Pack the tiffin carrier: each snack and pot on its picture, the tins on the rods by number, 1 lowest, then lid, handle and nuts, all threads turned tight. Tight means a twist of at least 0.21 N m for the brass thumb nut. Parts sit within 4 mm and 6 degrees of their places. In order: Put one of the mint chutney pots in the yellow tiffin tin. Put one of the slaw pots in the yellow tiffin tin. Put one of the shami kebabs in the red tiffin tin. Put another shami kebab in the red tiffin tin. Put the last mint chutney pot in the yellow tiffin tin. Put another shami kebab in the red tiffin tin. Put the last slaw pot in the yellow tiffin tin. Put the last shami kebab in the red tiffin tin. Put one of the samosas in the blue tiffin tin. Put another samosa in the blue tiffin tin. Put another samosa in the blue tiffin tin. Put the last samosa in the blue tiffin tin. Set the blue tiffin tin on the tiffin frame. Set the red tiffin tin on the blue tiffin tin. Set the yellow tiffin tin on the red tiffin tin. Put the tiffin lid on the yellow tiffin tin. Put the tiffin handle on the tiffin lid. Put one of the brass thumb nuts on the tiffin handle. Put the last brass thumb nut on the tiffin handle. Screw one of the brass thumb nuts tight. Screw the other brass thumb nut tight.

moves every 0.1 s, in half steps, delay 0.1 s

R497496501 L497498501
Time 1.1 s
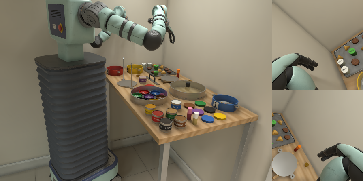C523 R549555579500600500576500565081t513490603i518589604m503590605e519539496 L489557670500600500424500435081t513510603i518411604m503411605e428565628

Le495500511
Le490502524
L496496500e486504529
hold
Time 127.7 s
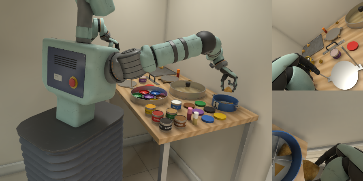C523 R622599495487591462594500467022t513515605i513562606m506536556e568534458 L467574566500600500430500428027t513488604i513433606m506463562e399574579

hold
hold
R496496495
hold
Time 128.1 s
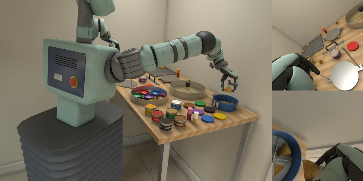C523 R622599496487591461594500467022t513514604i513562605m506536557e568534458 L467574567500600500430500428027t513488604i513433606m506463562e399574580

hold
hold
hold
hold
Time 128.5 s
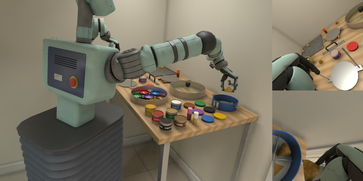C523 R622599496487591461594500467022t513514604i513562605m506536557e568534458 L467574566500600500430500428027t513488604i513433606m506463562e399574580

R497508498500498500500
R496522495
R496538495500496500500
R496548495500494500500
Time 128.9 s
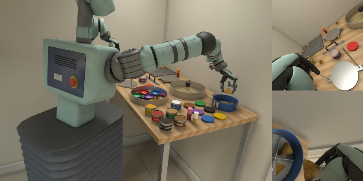C523 R621601496487591461595500468022t513514604i513562605m506536557e569535458 L467574566500600500430500428027t513488604i513433606m506463562e399574580

R496540495
R498524496503498499500
R497510498
hold
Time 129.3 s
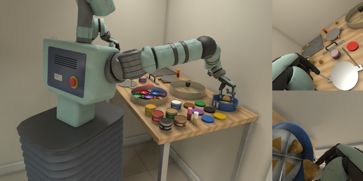C523 R621611495488591461596500471022t513514604i513562605m506536557e570539458 L467574567500600500430500428027t513488604i513433606m506463562e399574580

hold
hold
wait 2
R499496497
Rt499504500
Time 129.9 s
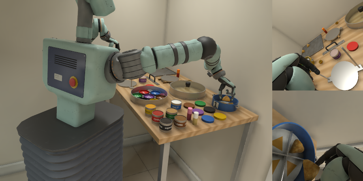C523 R621611495488592462596500471022t513514604i513562605m506536557e570539458 L467574566500600500430500428027t513488604i513433606m506463562e399574580

hold
hold
R497512498
R496530500498498499500
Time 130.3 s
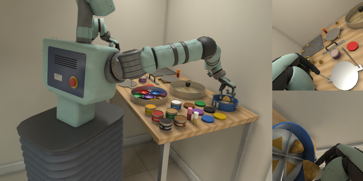C523 R621612495488592462596500471022t512514604i513562605m506536557e570540458 L467574566500600500430500428027t513488604i513433606m506463562e399574580

R497540501
R498542499500500500500
R497534498
R497520498
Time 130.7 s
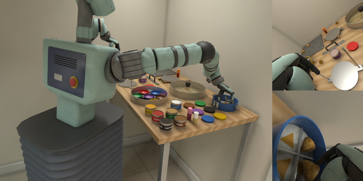C523 R621621495489591461596500471022t512514605i513562605m506536557e570545460 L467574567500600500430500428027t513488604i513433606m506463562e399574580

R497508498
hold
hold
hold
